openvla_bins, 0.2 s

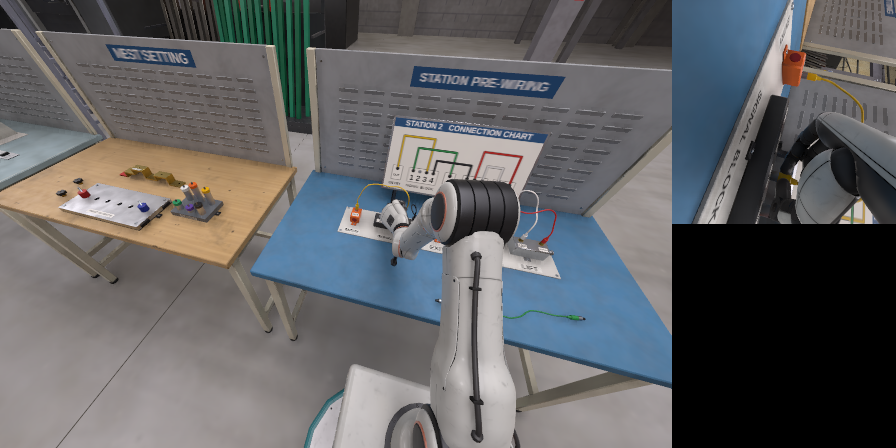R 295 -34 1032, 64 -16 75, -68 -58 45, 0, tips 23 51 154, 26 78 156, 9 64 88, -15 62 79, -32 59 72. Base. Camera 779, 0 -69 -72

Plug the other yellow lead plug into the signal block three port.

128 128 128 128 128 128 0 125 118 132 126 137 133 128 128 128 128 128 128 128 128 128 128 128 128
